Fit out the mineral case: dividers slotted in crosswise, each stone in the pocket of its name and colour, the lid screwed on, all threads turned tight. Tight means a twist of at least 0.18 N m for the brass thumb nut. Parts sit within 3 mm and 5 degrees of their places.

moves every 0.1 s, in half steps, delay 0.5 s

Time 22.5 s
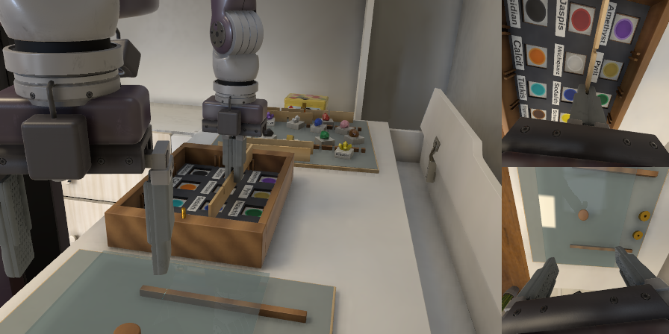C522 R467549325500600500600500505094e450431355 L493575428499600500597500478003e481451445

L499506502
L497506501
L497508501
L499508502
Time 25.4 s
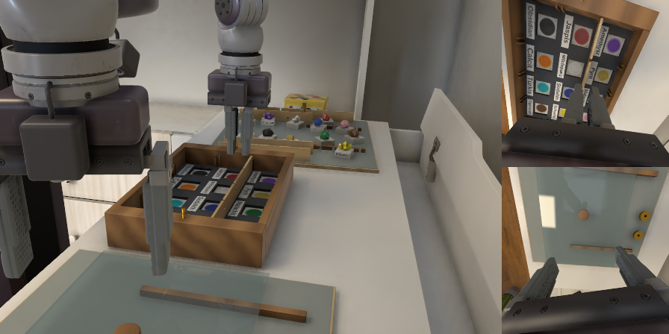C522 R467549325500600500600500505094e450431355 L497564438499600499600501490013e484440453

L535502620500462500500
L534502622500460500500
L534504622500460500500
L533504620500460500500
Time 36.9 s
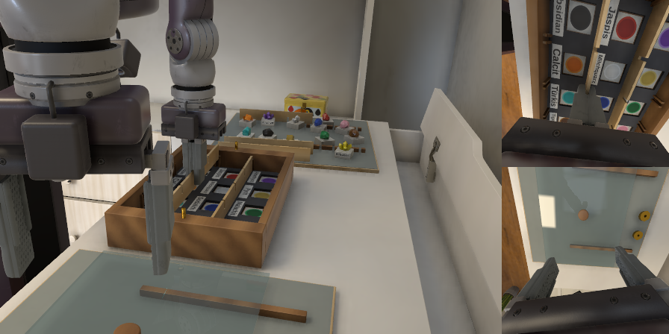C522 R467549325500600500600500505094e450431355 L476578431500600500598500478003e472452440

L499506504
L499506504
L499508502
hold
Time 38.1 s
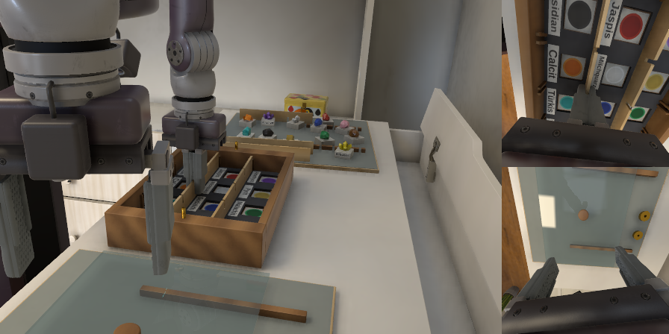C522 R467549325500600500600500505094e450431355 L476582431500600500598500478013e472456440

L499438502
L497428503
L501438515500490500500
L510460535500474500500
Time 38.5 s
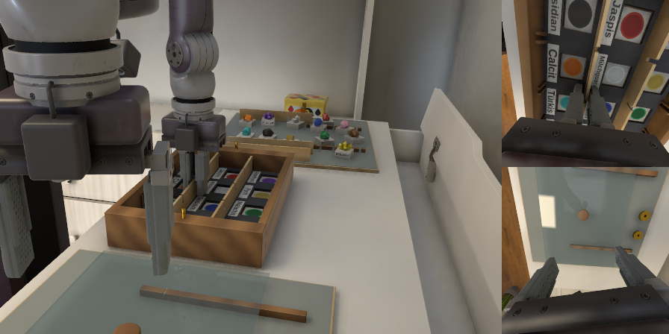C522 R467549325500600500600500505094e450431355 L476581431500600500598500478013e472455440

L521478559500458500500
L529490581500440500500
L531496592500430500507
L533500599502424501500
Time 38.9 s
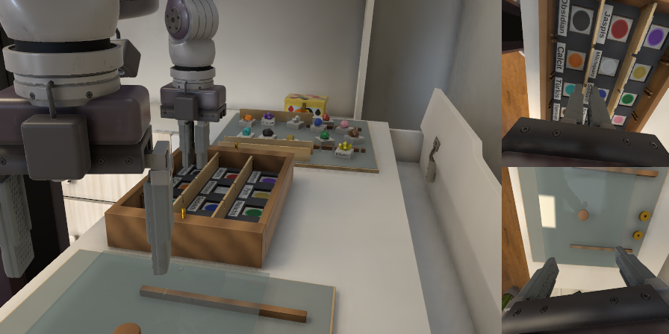C522 R467549325500600500600500505094e450431355 L477567432500600499598500481013e472441441

L535502601502422501500
L535502601501422498500
L533502599501424498500
L532504596503424499500
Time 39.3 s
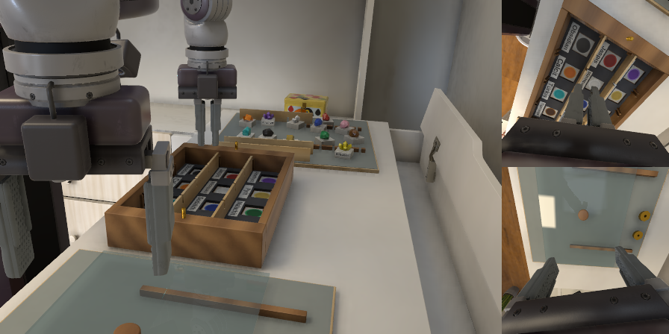C522 R468549325500600500600500505094e450431355 L483564447500600499597500522020e476438456

L531508588503430499500
L527512578503440499500
L522516564502452501500
L516520549500462500500
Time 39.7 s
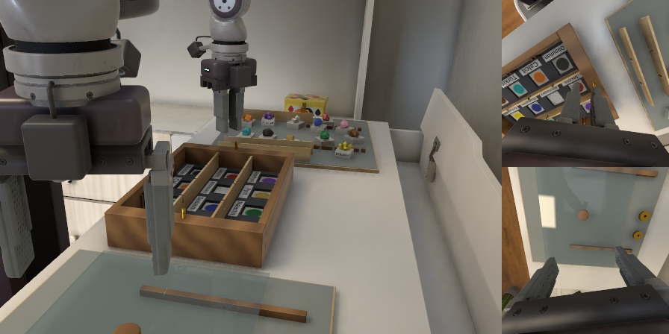C522 R467549325500600500600500505094e450431355 L491564468500600499569501572020e482438475

L512520533501474498500
L505520518503486499500
L499516508
L501508504
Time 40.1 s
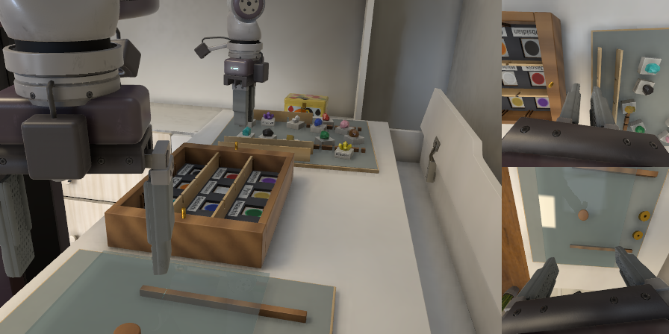C522 R467549325500600500600500505094e450432355 L498567485499600499530501595020e489440488

L499504502
hold
hold
hold
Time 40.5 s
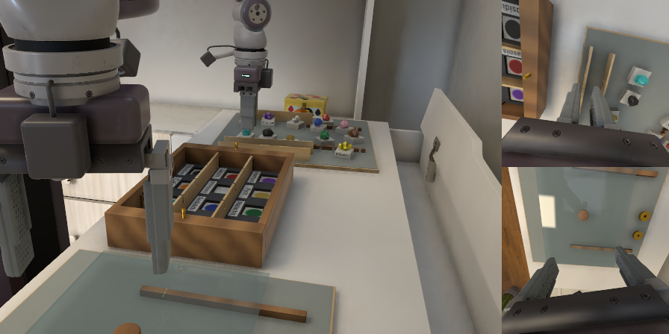C522 R467549325500600500600500505094e450431355 L499571489500600500517500598020e491445491

L506504500
L515512499
L527526496
L535534495
L527540494
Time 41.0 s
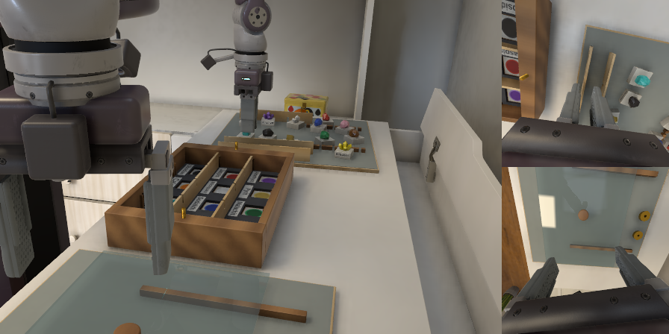C522 R467549325500600500600500505094e450431355 L500572489500600500518500598020e491445491

L515540499
L506530500499500497500
L500518500
L499506502
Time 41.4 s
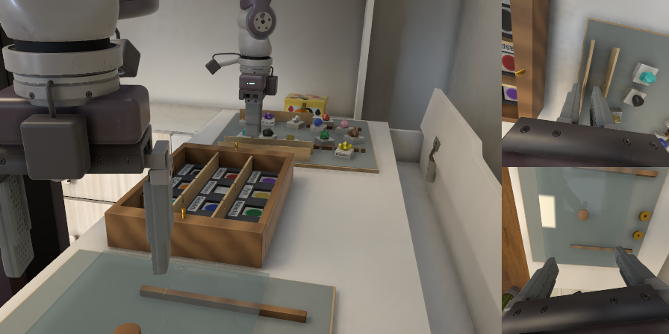C522 R467549325500600500600500505094e450431355 L504576488500600500518500598020e497451490

hold
hold
L499498502500500500480
hold
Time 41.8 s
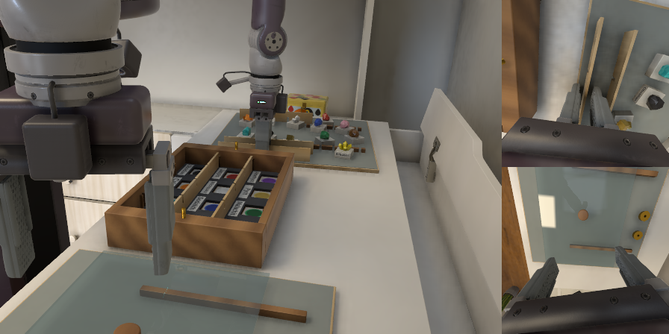C522 R468549325500600500600500505094e450431355 L507584487500600500518500598020e498458490

hold
hold
hold
hold
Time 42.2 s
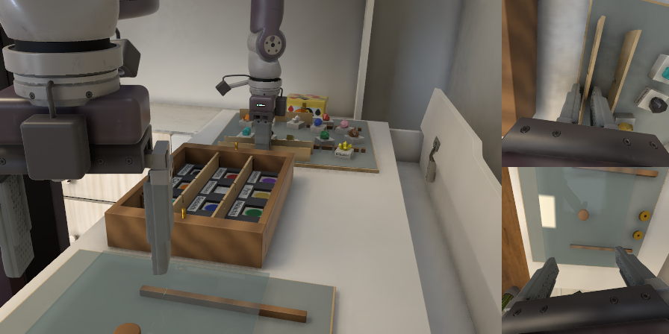C522 R467549325500600500600500505094e450431355 L508585487500600500518500598019e498458490

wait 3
L498500499
hold
Le495502503
L499498502498500499500e495500503
L499488502e494492504
Re501500496 L497474501e465482510
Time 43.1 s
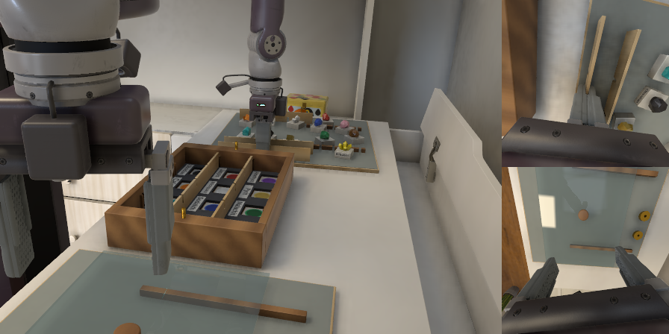C522 R467549325500600500600500505094e450431355 L507585487500600500518500598003e498458490

Re500500500 L497456501e462466509
L496436505
L493432489
L486438466
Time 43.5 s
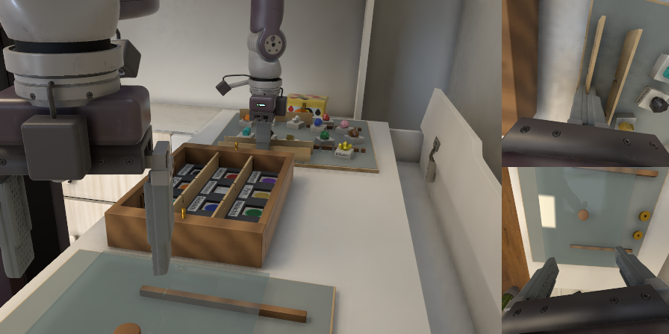C522 R468549325500600500600500505094e450431355 L508584487500600499518501598003e497457490

L475454433
L465476405499502502500
L458490390
L455496385497502501500
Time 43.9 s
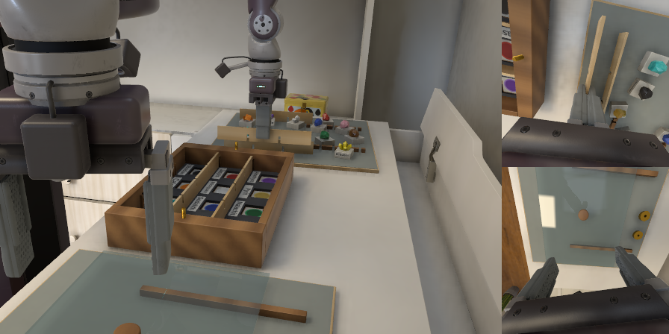C522 R467549325500600500600500505094e450431355 L507572486501600500518500598003e490447491

L456498383497504501500
L455498385
L455500385497502501500
L455500385
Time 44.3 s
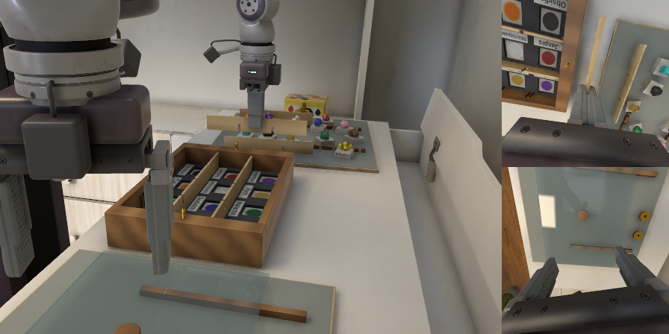C522 R467549325500600500600500505094e450431355 L500565467501600501518499598003e483441477

L456500387497502501500
L459500392
L466504409496502499500
L472510430495502496500
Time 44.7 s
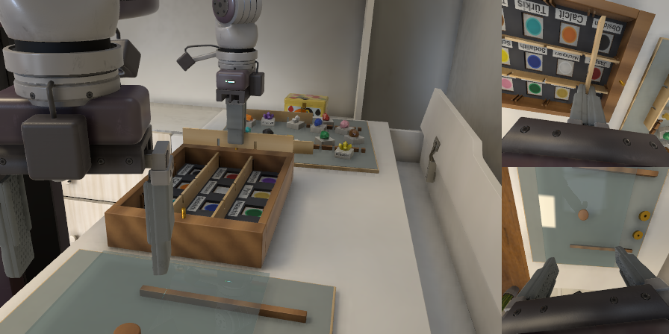C522 R467549325500600500600500505094e450431355 L491565442501600501520499598003e474443461

L482512457495502496500
L492512479497502497500
L496510492497500497500
L497506501
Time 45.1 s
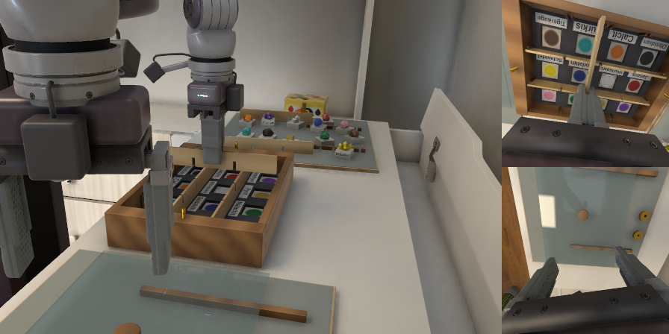C522 R467549325500600500600500505094e450431355 L483566419502600501521499598003e466448449

hold
hold
L497504501
L497510501501500498500
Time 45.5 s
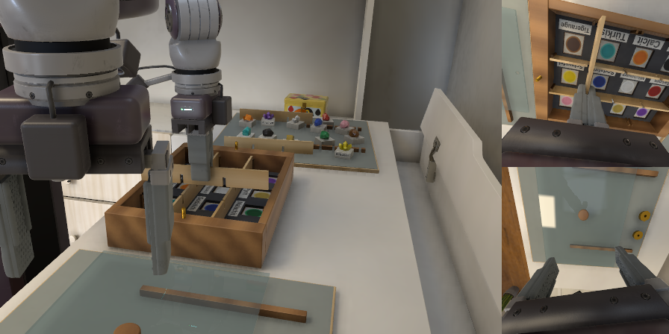C522 R467549325500600500600500505094e450431355 L481569413504600498522501598003e464451446

L497510503
L497508503
L497506503
L497504503499500502500
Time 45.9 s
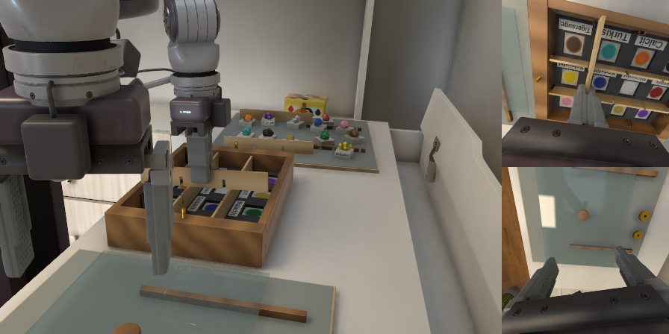C522 R467549325500600500600500505094e450431355 L481570413504600498522501598003e464452446

L497502503501500504500
L497504501503500505500
L499504502503500505500
L499504502501500504500
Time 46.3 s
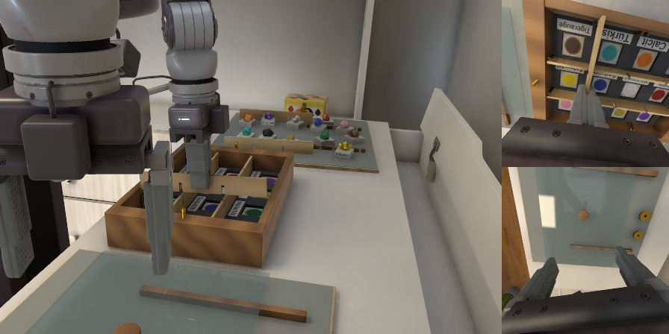C522 R467549325500600500600500505094e450431355 L481572413505600498522500598003e463454445

L499502502
hold
L499500502
hold
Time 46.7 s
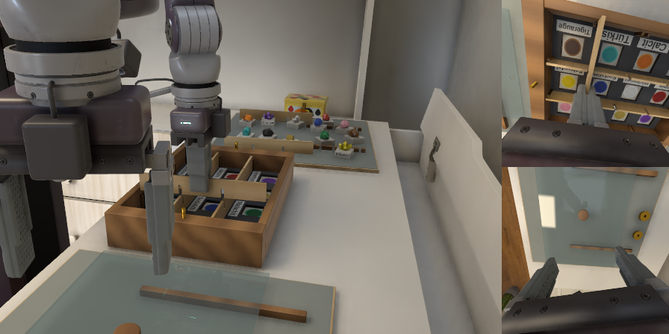C522 R468549325500600500600500505094e450431355 L481573413501600500522500598003e465455445

L499498502
hold
hold
L499500502
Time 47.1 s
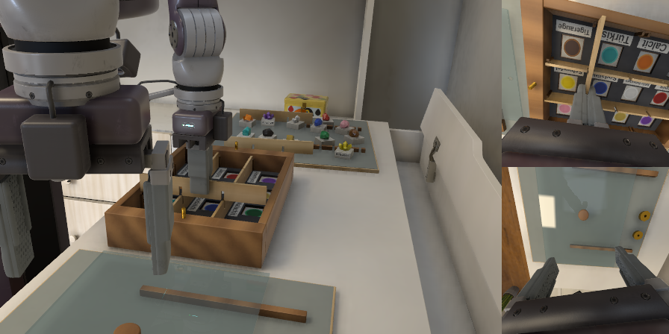C522 R467549325500600500600500505094e450431355 L481574413501600500522500598003e465456445

L498502499
L498504499
L499506502
L499508502
L499510502
L499510502
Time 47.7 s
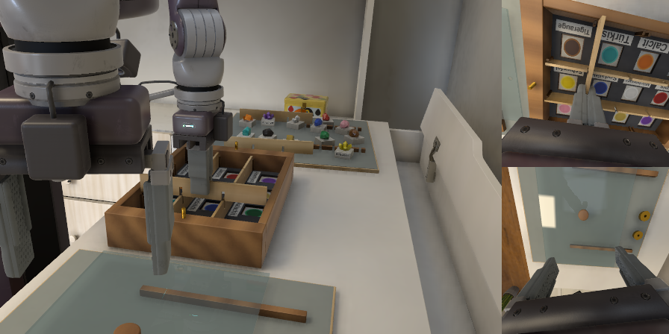C522 R467549325500600500600500505094e450431355 L481574413501600500522500598003e465456444

L499508502
L497508501
L499510502
L499514502
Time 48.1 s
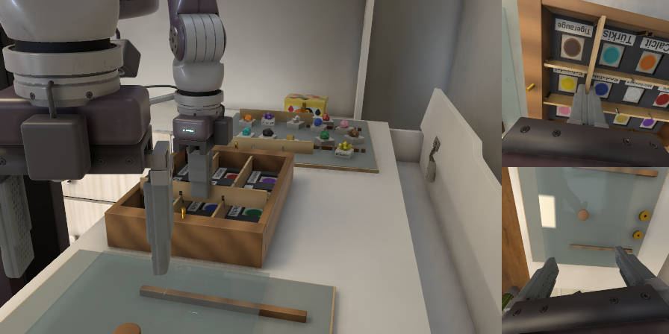C522 R467549325500600500600500505094e450431355 L481576413501600500522500598003e466458444

L499516504
L499508504500500500500
L499506504
L499504502
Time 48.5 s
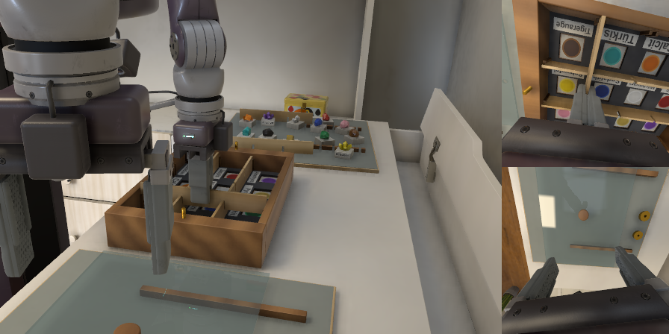C522 R467549326500600500600500505094e450431355 L481577413500600500522500598003e466460444

hold
hold
L499500502501500498510
hold
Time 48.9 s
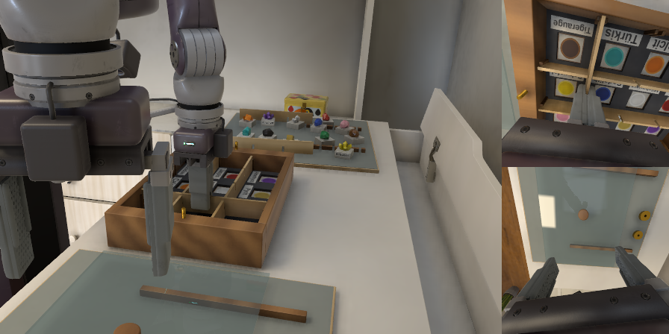C522 R467549325500600500600500505094e450431355 L481581413500600500522500597003e466462443

hold
hold
L497494503
L497474503
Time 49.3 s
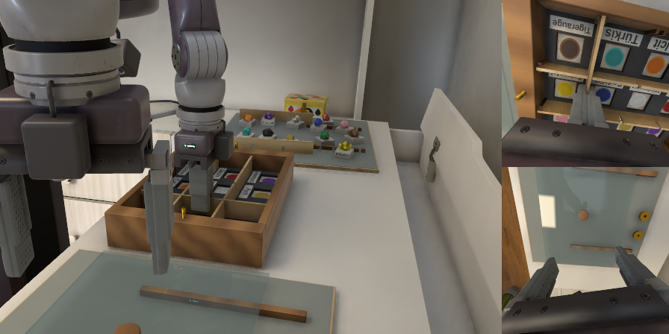C522 R467549325500600500600500505094e450431355 L481581413500600500522500597005e466463443

L499450502
L499436502
L499434508
L506448533
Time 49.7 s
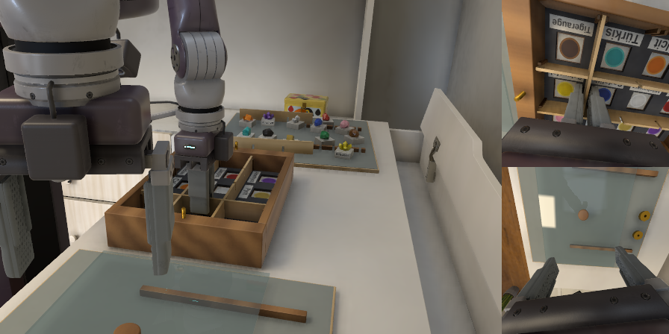C522 R467549325500600500600500505094e450431355 L481581413500600501522499598013e466462443

L513468563500498500500
L521484591498496499500
L526494609500496500507
L528498616
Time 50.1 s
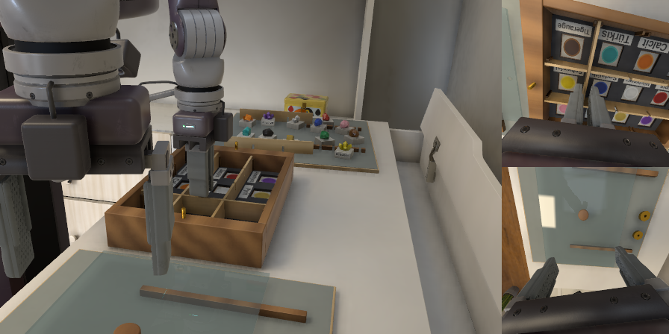C522 R467549325500600500600500505094e450431355 L481570413501600500522500597013e465451446

L526498615502496501500
L526500615
L528500616501496498500
L529500614501496498500
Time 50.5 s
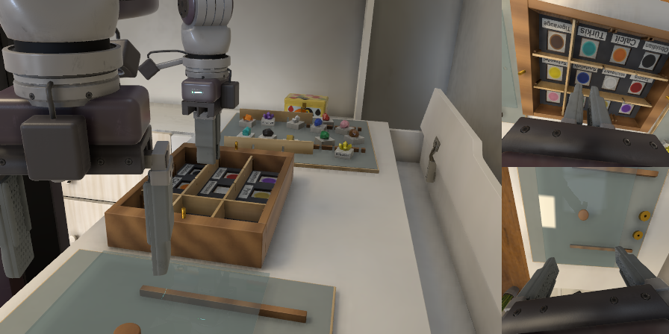C522 R467549325500600500600500505094e450431355 L484564428501600499521501598014e470443455

L526500615
Re501500498 L528502616502496501500e526502584
L527506614e518508588
Re501500498 L526508609500496500500e517510585
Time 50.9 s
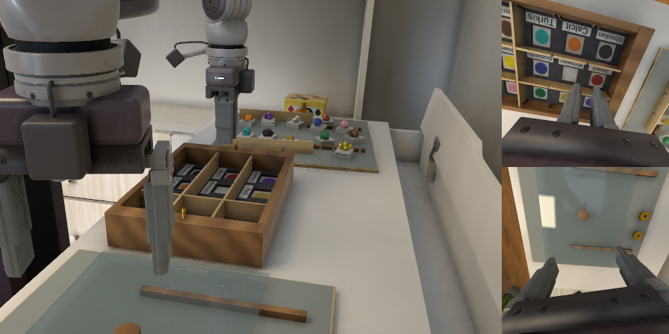C522 R467549325500600500600500505094e450431355 L491564453500600499519501598020e478439468

L523512600
L520518582501498498500
L514524561503498499500
L507524536
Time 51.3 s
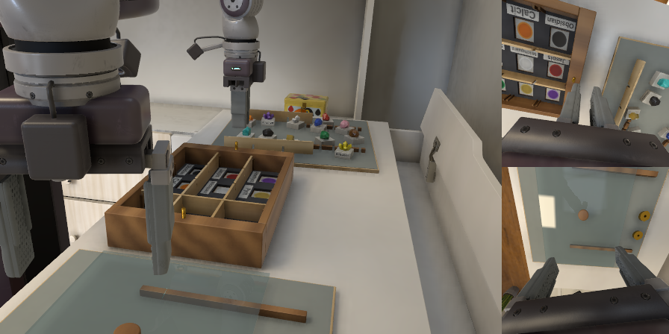C522 R468549325500600500600500505094e450431355 L497565477500600499516501599020e485439486

L501520515
L500512506
L499506504
hold
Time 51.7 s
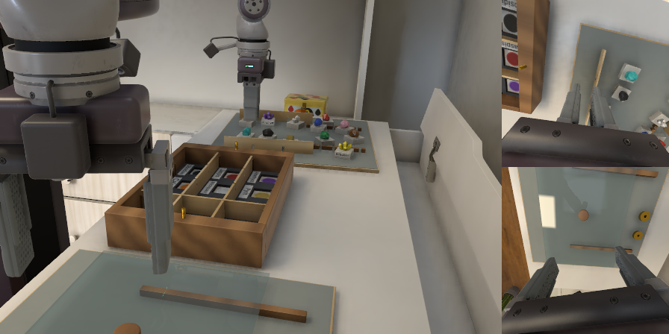C522 R467549326500600500600500505094e450431355 L502568496500600499514501599020e487443500

hold
hold
L506504500
L515512499
